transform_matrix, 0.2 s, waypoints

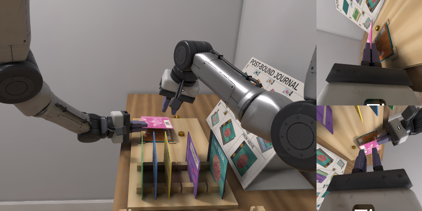R 334 -5 173, 35 25 -90, 0 96 27, 18. L 432 69 61, 25 -96 -8, -18 4 -98, 2. Base. Camera -343 84 452, 92 -8 -38, -7 -100 3
right matrix: -0.937 0.005 0.350 0.334 0.098 0.964 0.249 -0.005 -0.336 0.268 -0.903 0.173; gripper: 0.018
left matrix: -0.951 -0.178 0.253 0.432 -0.264 0.037 -0.964 0.069 0.163 -0.983 -0.082 0.061; gripper: 0.002
base: 0.000 0.000 0.000

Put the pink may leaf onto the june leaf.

right matrix: -0.937 0.004 0.349 0.285 0.051 0.991 0.124 0.001 -0.346 0.134 -0.929 0.167
left matrix: -0.945 -0.210 0.251 0.434 -0.264 0.041 -0.964 0.069 0.192 -0.977 -0.094 0.058; gripper: 0.000
